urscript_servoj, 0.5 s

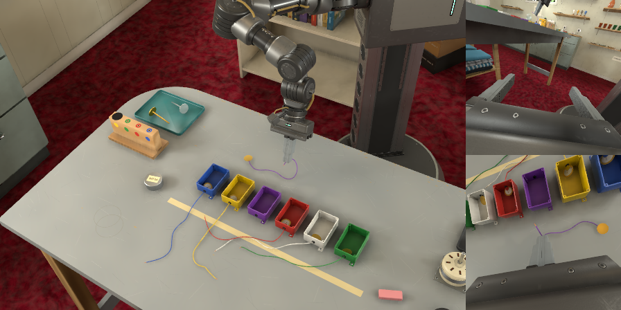R joints 117 65 -125 120 -70 -21 -1, 495 -478 928, 39 -20 -90, -60 -80 -8, 0. L joints 52 38 -98 69 -9 60 -143, 474 137 744, -14 -98 -13, -99 14 -3, 110. Torso joints 698. Camera 1514 -609 2062, -68 -2 -73, 7 99 -8
servoj([2.0386, 1.1406, -2.1880, 2.0929, -1.2253, -0.3669, -0.0215]) # right
rq_move(255) # right
servoj([0.9010, 0.6666, -1.7132, 1.2044, -0.1487, 1.0455, -2.4962]) # left
rq_move(0) # left
set_torso([0.698])

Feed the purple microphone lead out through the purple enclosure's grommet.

servoj([2.0385, 1.1408, -2.1879, 2.0937, -1.2250, -0.3677, -0.0192]) # right
